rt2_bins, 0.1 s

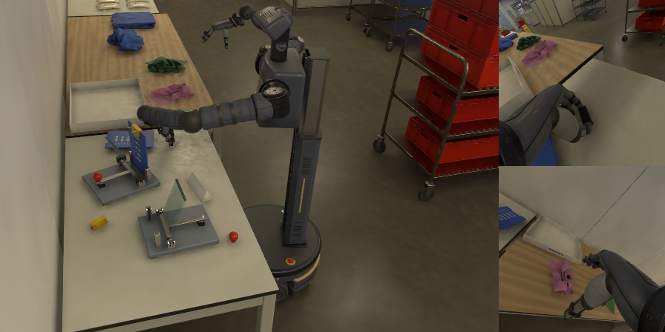R 320 -480 1123, 26 0 -97, 97 0 26, 96, tips 15 -12 123, 21 106 124, 4 106 125, -13 107 122, -28 104 102. L 510 -24 823, -31 6 -95, 17 98 0, 18, tips 16 -24 124, 15 -70 125, 6 -44 70, -9 -40 62, -21 -39 56. Base. Camera 271 1880 1986, -6 -82 -56, -100 3 5

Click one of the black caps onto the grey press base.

0 128 128 128 128 128 128 0 128 128 128 128 128 128 128 128 128 128 128 128 128 128 128 128 128 128 128 128 128 248 128 128 128 128 128 128 128 128 127 128 128 127 128 128 128 128 128 128
